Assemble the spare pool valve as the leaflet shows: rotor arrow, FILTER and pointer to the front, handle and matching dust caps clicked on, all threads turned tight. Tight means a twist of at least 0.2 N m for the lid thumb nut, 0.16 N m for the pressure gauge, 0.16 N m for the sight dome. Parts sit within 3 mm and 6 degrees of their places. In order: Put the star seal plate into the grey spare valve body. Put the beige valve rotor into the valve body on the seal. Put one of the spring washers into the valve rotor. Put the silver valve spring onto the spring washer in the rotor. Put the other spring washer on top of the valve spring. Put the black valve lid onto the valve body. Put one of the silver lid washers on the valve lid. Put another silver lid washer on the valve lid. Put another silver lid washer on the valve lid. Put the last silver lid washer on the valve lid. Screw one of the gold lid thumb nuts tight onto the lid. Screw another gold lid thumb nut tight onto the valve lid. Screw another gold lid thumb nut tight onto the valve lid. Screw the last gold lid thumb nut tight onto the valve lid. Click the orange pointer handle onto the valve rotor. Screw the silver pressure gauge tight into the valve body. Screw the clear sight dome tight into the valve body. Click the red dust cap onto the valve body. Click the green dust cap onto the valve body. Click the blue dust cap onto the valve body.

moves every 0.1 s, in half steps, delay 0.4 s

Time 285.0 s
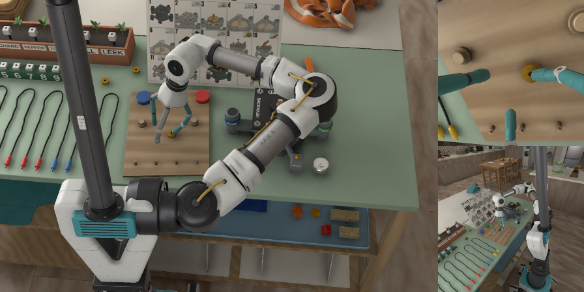C555 R448839499472596494566514426060t500463700i531518699m468518700e549764467

R498468499
R496458498
R494462499
hold
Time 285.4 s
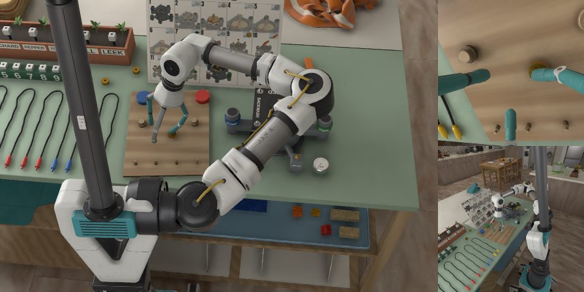C555 R447838499472596494566514426060t500463700i531518699m468518700e548762468

hold
hold
hold
R511500501501500494500t500506500i496498500m505497500
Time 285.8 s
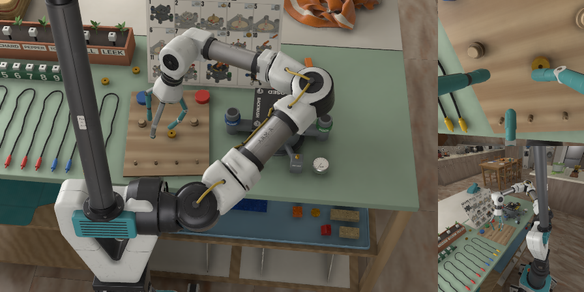C555 R446833500472596494566514426060t500463700i531518699m468518700e548760468

R523504502503500486500t500511500i491495500m510495500
R531510504507500472500t500505499i494496499m507496499
R530518503510500461500t500519495i476486493m524487492
R525522503509500458500t500503500i498499500m503499500
R519522502509500464500t500507499i492496499m508495498
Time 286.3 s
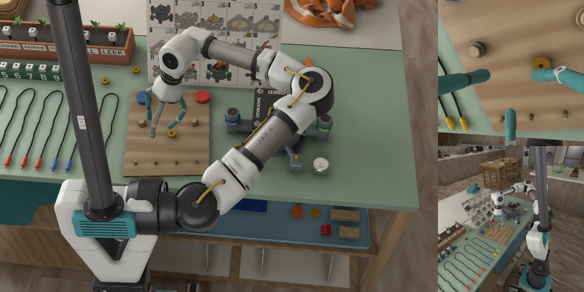C555 R448833500475597494566513426049t500469700i527516699m473515700e547759468

R514516503t500494503i509505504m491505504
R507506499503500488500
hold
hold
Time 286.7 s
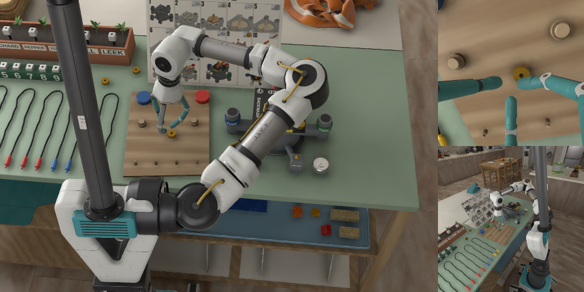C555 R454836501493600498568503427024t500480698i515509697m486509697e541754472

hold
R498510499
R498520499e504510502
R496532498e502514505
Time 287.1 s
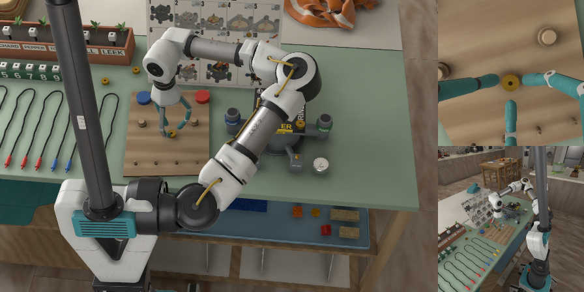C555 R456838501500600500568500427035t500476700i521512700m480512699e539753473

R496536498e502514505
R496526498
R499514497
hold
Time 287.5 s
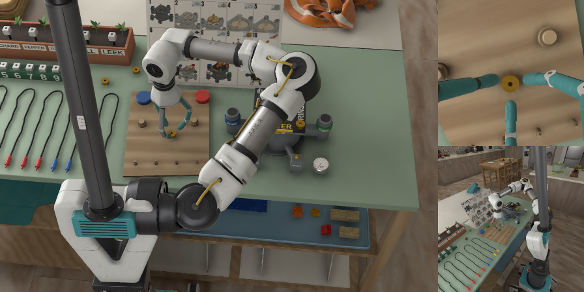C555 R456841501500600500568500427035t500476700i521512700m480512699e539753474

hold
hold
hold
Rt500506500i496498500m504498500
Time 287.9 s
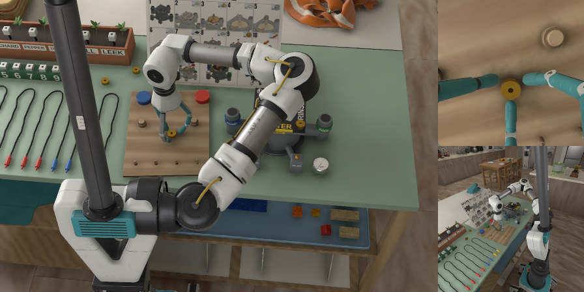C555 R456845501500600500568500427035t500476700i521512700m480512699e538754474

hold
Rt500506500i495498500m504497500
Rt500506500i496498500m504497500
Rt500506500i496497500m504497500
Rt500501500i496497500m500500499
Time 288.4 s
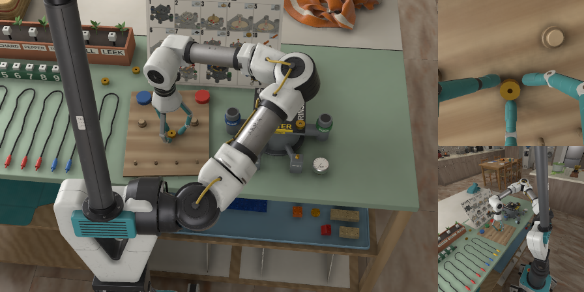C555 R456845501500600500568500427027t500481700i518510700m482510699e538754474

Rt500505498i496498498m504497498
Rt500510496i491495496m511494496
Rt500511496i489494496m513492496
Ri490493496
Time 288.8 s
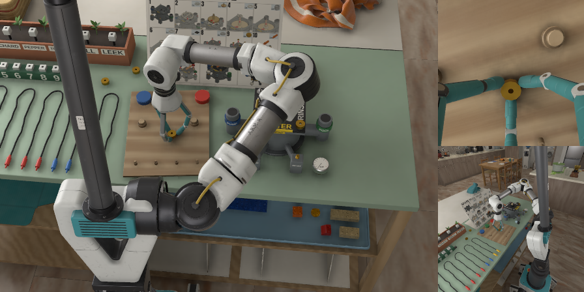C555 R456845501500600500568500427022t500484701i515509700m484509700e538754474

R498486499
R498466499
R510440503500496500500
R531422509500490500500
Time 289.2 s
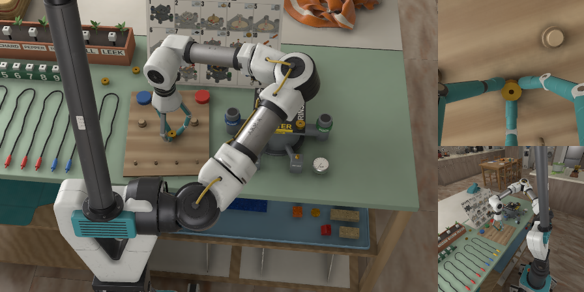C555 R456845501500600500568500427020t500485699i514509699m485510699e538754474

R561412516500480500500
R592410525500472500500e561498434
R614412531500466500500e570506425
R627418535500464500500e564514427
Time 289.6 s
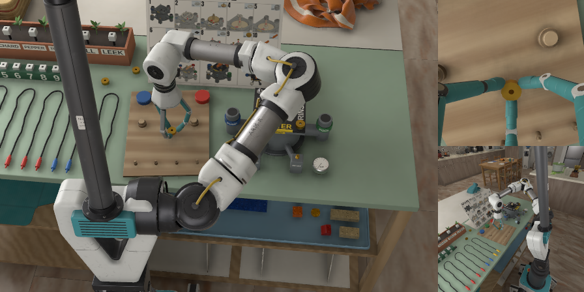C555 R457837502500600500569500428020t500485699i514509699m485510699e540752472

R634422536501464498500e558516430
R635430537499464497500e549518440
R637436538499464497500t500510497i488493496m513490495e543516443
R635444537499464497500t500509497i489494496m512491495
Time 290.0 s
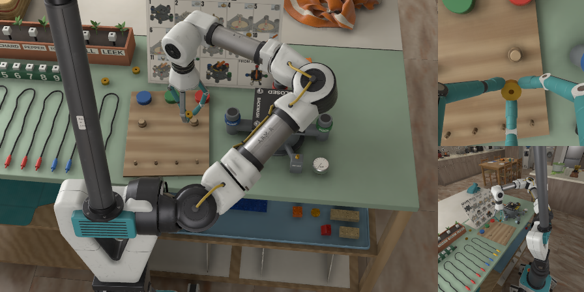C555 R474823507499600500581501441020t500485699i514509699m485510699e551753460

R629452536501466498500t500510497i488493496m513490495
R618462533501468498500i489493496m513491495
R604476528501472498500t500511497i488492496m515490495
R588492525501478498500i487491495m516490494
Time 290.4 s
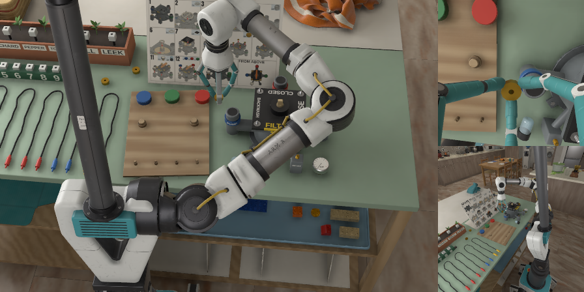C555 R500812514499600500592501461020t500485699i514509699m484509699e558755450

R566508519501484498500t500509497i490493496m512492495
R541520511501490498500
R518522504m512492496
R504514500
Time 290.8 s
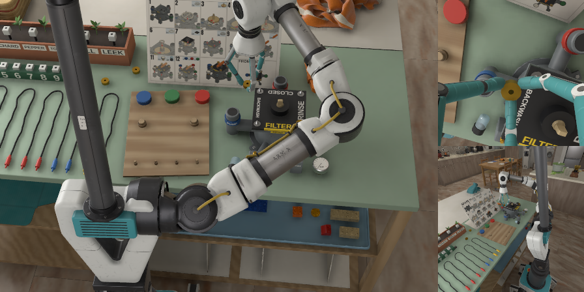C555 R517808519499600500597501476020t500485700i514509699m485509699e562758446

R498504499501498498500
hold
hold
R497498496
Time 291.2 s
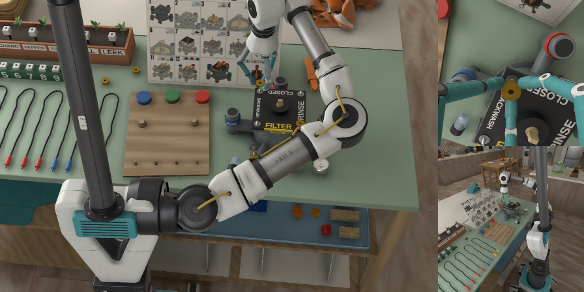C555 R521812521499600500598501479020t500485699i514509699m484509699e563761445

hold
R497500496
R496500498
R496504498
R496506498
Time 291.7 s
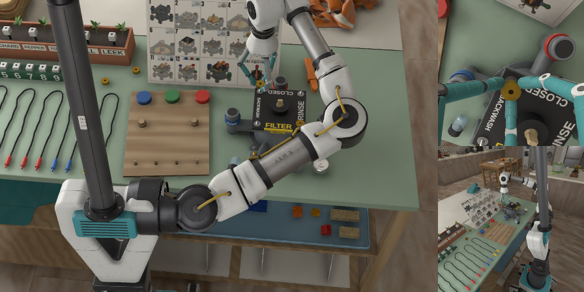C555 R521812521500600500598500479020t500485699i514509699m484509699e563761445

R496508498
R498510499
R499510497
R499510497e501502498
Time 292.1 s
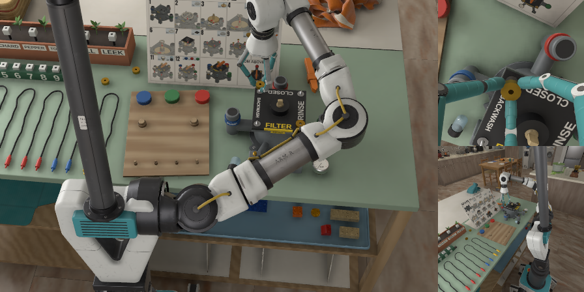C555 R521813521500600500598500479020t500485699i514509699m484509699e563761445

R499508497e502500496
R496506498
R496504498
hold
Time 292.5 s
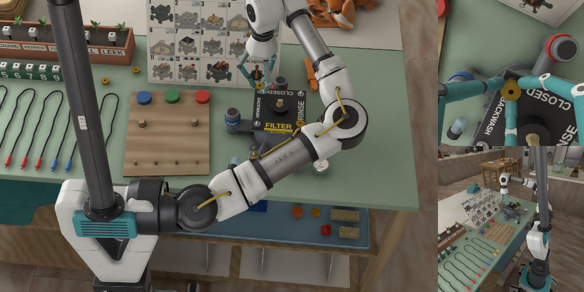C555 R521815521500600500598500479020t500485699i514509699m484509699e564762445

Ri488493496m513491495
R498496499t500511497i486492495m516490494
hold
Rm515490494
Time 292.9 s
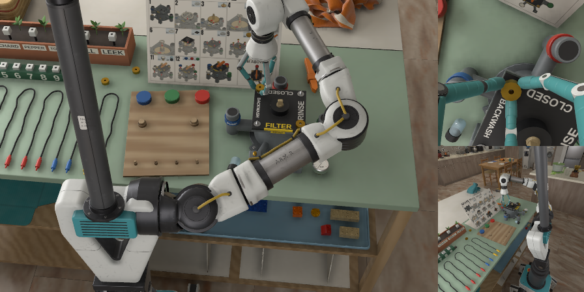C555 R521816521500600500598500479020t500485699i514509699m485509699e564761444

R497498496
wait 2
Rt500506498i492495497m508494497
R499500497t500501500i499500500m501499500
Rt500499500i501500500m499500500
R500502496t500498500i501501500m499501500
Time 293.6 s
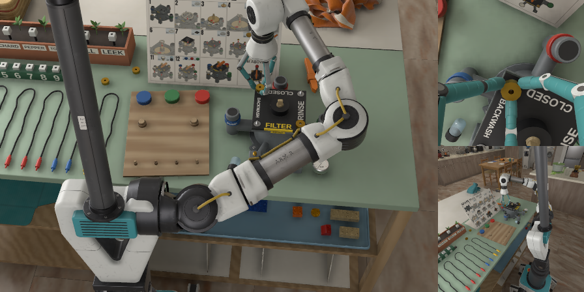C555 R521816521500600500598500479022t500484700i514509699m484509699e564761444

R503500479t500498500i502501500m498501500
R509498467t500498500m498501500
R510496480m499501500
R510496512t500501499m501500500
R511498541
R512498553t500503499m501499500
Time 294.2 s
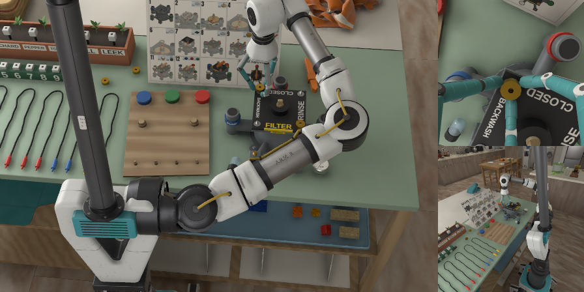C555 R522816519500600500598500480028t500480700i517511699m482511699e565762442

R499498530t500506499
R474496503t500507499
R447496485t500500499
R440496482t500498500m499499500
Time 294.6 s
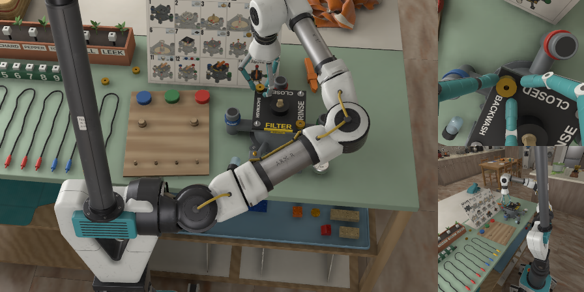C555 R524816523500600500598500480028t500479700i517511699m483510699e564762444

R466496479e499494497
R502496474t500498501m502491499
R533496460m502495499
R541498458m500499500
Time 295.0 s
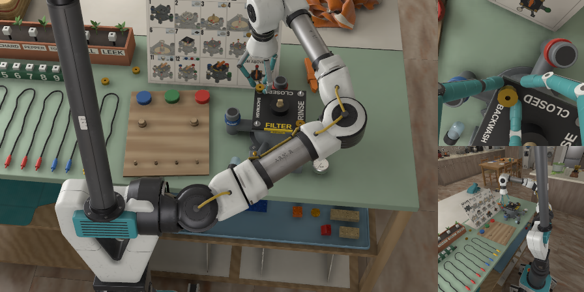C555 R518816522500600500598500479031t500481699i517511699m480517701e563761447

R531498482
R516498517i491503499m500501500
R512496548i497500500
R512498557t500502499i500499500
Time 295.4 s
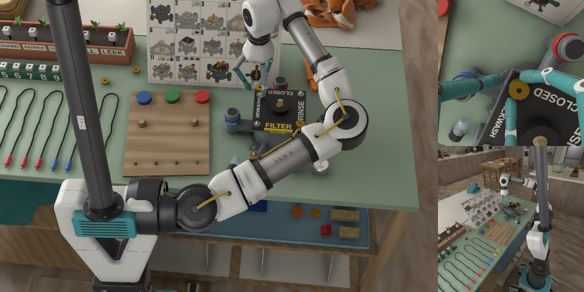C555 R521816518500600500598500480032t500479700i525509700m482509699e565762442

R497498534
R472498502t500505499
R447496485t500501500
R440496482
